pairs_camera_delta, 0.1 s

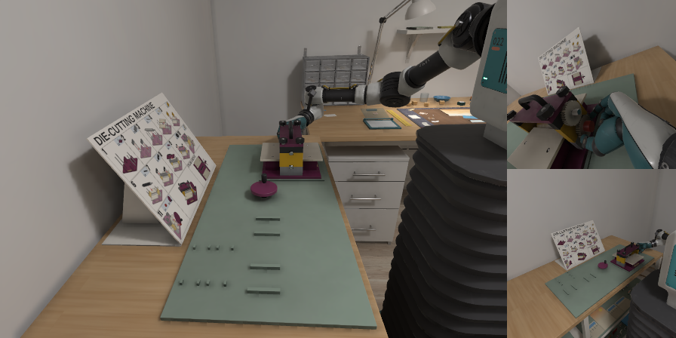R 133 -102 1110, -5 78 -63, -100 0 9, 21, tips 15 23 124, 15 73 125, 6 44 70, -10 40 62, -21 39 56. Base. Camera 455, -4 -90 -44

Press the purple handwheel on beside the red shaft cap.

position x=+1 y=-2 z=+4 grip=-3 thumb thumb_x=+0 thumb_y=+2 thumb_z=+0 index index_x=+1 index_y=-4 index_z=+0 middle middle_x=+0 middle_y=-1 middle_z=+3 ring ring_x=+0 ring_y=+0 ring_z=+2 little little_x=+0 little_y=+0 little_z=+2 | base forward=+0 left=+0 turn_left=+0.0
